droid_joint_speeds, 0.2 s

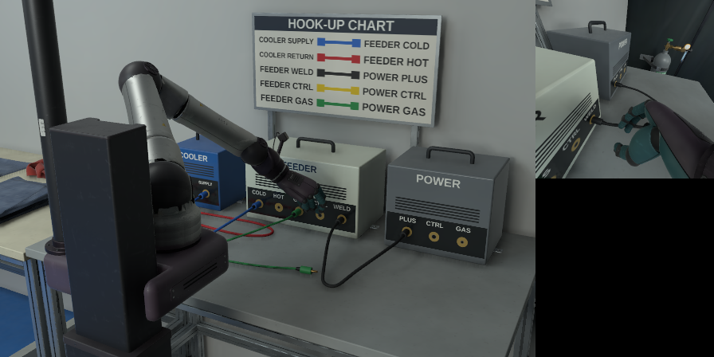R joints -48 61 -56 101 6 19 114, 613 -55 943, 49 -1 -87, -2 -100 0, 24, tips 15 27 125, 23 66 125, 6 67 126, -10 40 66, -21 39 60. Torso joints 735. Base. Camera -824 -766 1547, 82 49 -31, 51 -86 -2

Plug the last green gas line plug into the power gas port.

[-0.05, 0.04, -0.05, 0.00, 0.04, 0.11, 0.09, 0.74, 0.000, 0.000, 0.000, 0.000, 0.000, 0.000, 0.000, 0.000, 0.000, 0.000, 0.000, 0.000, 0.000, 0.000, 0.000, 0.000, 0.000, 0.000, 0.00]
